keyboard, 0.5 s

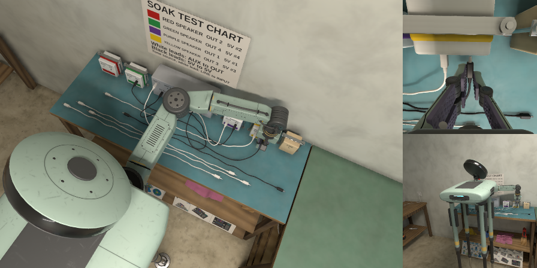R 337 1160 512, 2 100 4, 91 0 -41, 10. Base. Camera 1225, 6 90 43, 100 -7 0

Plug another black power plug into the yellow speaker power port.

> d4 f1 w6 x10
